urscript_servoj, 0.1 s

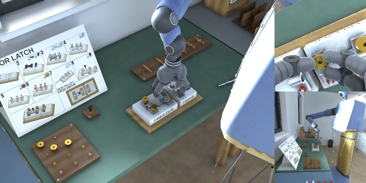R joints 73 40 -111 128 -72 -30 133, 449 -166 75, 0 0 -100, 74 68 0, 11, tips 0 -19 159, 15 13 161, -15 15 161. Torso joints 878. Base. Camera 48 766 1111, 36 -61 -71, -86 -52 1
servoj([1.2706, 0.7052, -1.9422, 2.2425, -1.2513, -0.5294, 2.3203])
rq_move(236)
set_thumb([0.000, -0.019, 0.159])
set_index([0.015, 0.013, 0.161])
set_middle([-0.015, 0.015, 0.161])
set_torso([0.878])
set_base([0.000, 0.000, 0.0000])

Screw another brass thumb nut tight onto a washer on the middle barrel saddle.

servoj([1.2694, 0.7077, -1.9414, 2.2422, -1.2494, -0.5290, 2.3249])
rq_move(229)
set_thumb([0.000, -0.022, 0.159])
set_index([0.015, 0.016, 0.161])
set_middle([-0.015, 0.019, 0.161])
set_base([0.000, 0.000, -0.0001])
